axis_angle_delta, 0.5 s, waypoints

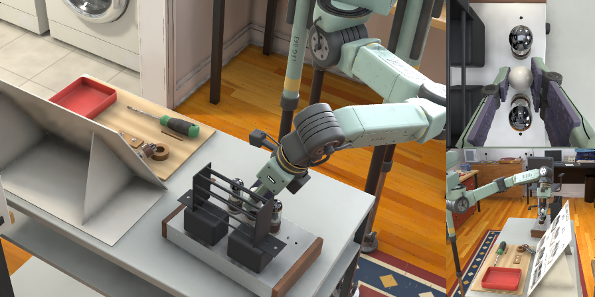R 746 27 111, -7 -42 -90, -98 18 0, 26. Base. Camera 1631 356 1037, -69 -32 -65, -45 89 4

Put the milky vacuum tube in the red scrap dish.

position: -0.6 -1.3 9.2; rotation: 0.63 0.03 -0.78 1.9; gripper: 1.7
base: 0.0 0.0 0.0
